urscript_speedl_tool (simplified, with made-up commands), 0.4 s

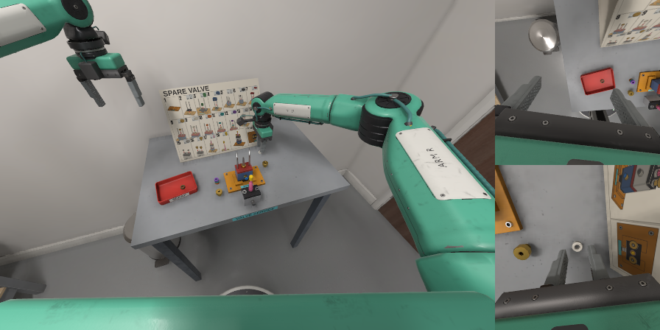R 62 493 588, 1 100 0, -31 0 95, 32. L -384 228 483, 0 100 0, 100 0 1, 110. Camera 530, 0 72 69, 100 0 0

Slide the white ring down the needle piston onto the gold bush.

right: speedl(in_tool([0.001, -0.002, 0.047, 0.00, 0.00, 0.00]), a=5)
right: rq_move(181)
left: speedl(in_tool([0.000, 0.000, 0.000, 0.00, 0.00, 0.00]), a=5)
left: rq_move(0)
